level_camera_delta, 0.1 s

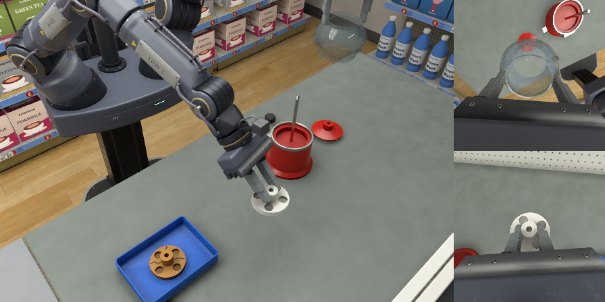R 87 624 527, 52 76 -38, -59 0 -81, 26. L 285 437 917, 0 100 0, -99 0 -11, 84. Base. Camera 1590, 0 70 72, 100 0 0

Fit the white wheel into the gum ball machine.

R515463543500485500488 L500500500500500500496 B500500500
